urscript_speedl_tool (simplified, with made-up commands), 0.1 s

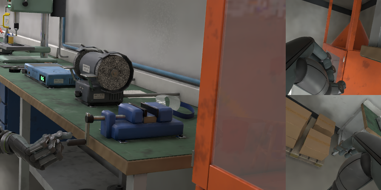R -1094 267 764, 0 100 0, 34 0 -94, 114, tips 18 -13 147, 25 124 148, 5 125 149, -15 125 145, -33 123 122. L -190 373 1299, 88 -47 4, -32 -54 78, 0, tips 24 -31 148, 23 -37 107, 6 -39 106, -10 -36 101, -23 -39 94. Camera 1212, 1 17 99, 100 -6 0

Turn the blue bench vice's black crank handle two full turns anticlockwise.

right: speedl(in_tool([0.000, 0.000, 0.000, 0.00, 0.00, 0.00]), a=5)
right: rq_move(0)
right: set_thumb([0.000, 0.000, 0.000])
right: set_index([0.000, 0.000, 0.000])
right: set_middle([0.000, 0.000, 0.000])
right: set_ring([0.000, 0.000, 0.000])
right: set_little([0.000, 0.000, 0.000])
left: speedl(in_tool([0.018, 0.052, -0.045, -0.11, -0.64, 0.39]), a=5)
left: rq_move(255)
left: set_thumb([0.000, 0.000, 0.000])
left: set_index([0.000, 0.000, 0.000])
left: set_middle([0.000, 0.000, 0.000])
left: set_ring([0.000, 0.000, 0.000])
left: set_little([0.000, 0.000, 0.000])
